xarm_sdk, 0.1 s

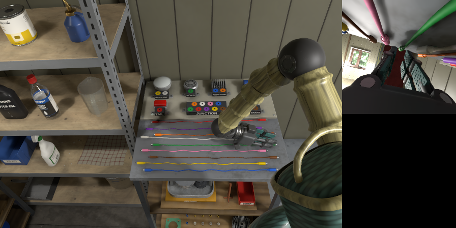R 585 -190 856, -21 -90 -38, 97 -23 0, 22. Base. Camera -71 274 1845, 68 -5 -73, -17 -98 -9
arm.set_servo_cartesian([584.6, -190.3, 856.3, -179.4, 67.6, 77.4])
arm.set_gripper_position(168)
base.move(0.0, 0.0, 0.0)

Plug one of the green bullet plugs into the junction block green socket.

arm.set_servo_cartesian([584.3, -191.5, 850.0, -179.3, 67.6, 77.5])
